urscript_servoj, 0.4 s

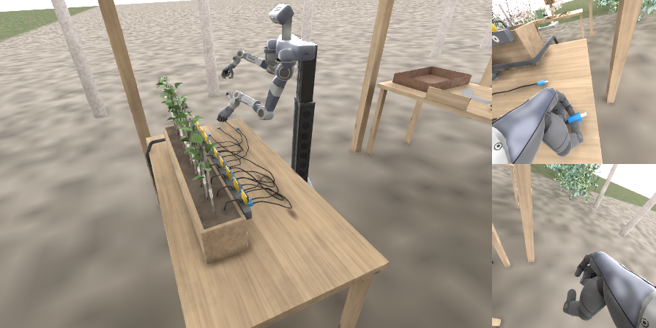R joints 97 63 -64 84 76 -73 1, 424 -544 220, 10 28 -96, 94 -35 0, 16, tips 17 25 106, 17 69 107, 7 44 74, -10 40 66, -21 39 60. L joints -19 27 -40 74 -22 -79 107, 499 -82 29, 23 -33 -92, -78 -62 3, 3, tips 18 -33 106, 19 -58 107, 6 -44 70, -10 -40 62, -21 -40 56. Torso joints 688. Base. Camera 462 1820 854, -6 -84 -55, -99 10 -5
servoj([1.6967, 1.1043, -1.1248, 1.4616, 1.3273, -1.2744, 0.0229]) # right
rq_move(213) # right
set_thumb([0.017, 0.025, 0.106]) # right
set_index([0.017, 0.069, 0.107]) # right
set_middle([0.007, 0.044, 0.074]) # right
set_ring([-0.010, 0.040, 0.066]) # right
set_little([-0.021, 0.039, 0.060]) # right
servoj([-0.3342, 0.4641, -0.6999, 1.2908, -0.3775, -1.3709, 1.8640]) # left
rq_move(247) # left
set_thumb([0.018, -0.033, 0.106]) # left
set_index([0.019, -0.058, 0.107]) # left
set_middle([0.006, -0.044, 0.070]) # left
set_ring([-0.010, -0.040, 0.062]) # left
set_little([-0.021, -0.040, 0.056]) # left
set_torso([0.688])
set_base([0.000, 0.000, 0.0000])

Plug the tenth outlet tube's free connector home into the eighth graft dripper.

servoj([1.6971, 1.1041, -1.1250, 1.4628, 1.3268, -1.2744, 0.0237]) # right
set_index([0.017, 0.069, 0.108]) # right
servoj([-0.2679, 0.4560, -0.6041, 1.5223, -0.3384, -1.5924, 1.8351]) # left
rq_move(255) # left
set_thumb([0.018, -0.039, 0.103]) # left
set_index([0.020, -0.052, 0.105]) # left
set_middle([0.006, -0.044, 0.066]) # left
set_ring([-0.010, -0.041, 0.057]) # left
set_little([-0.021, -0.040, 0.052]) # left
set_base([0.000, 0.000, -0.0004])
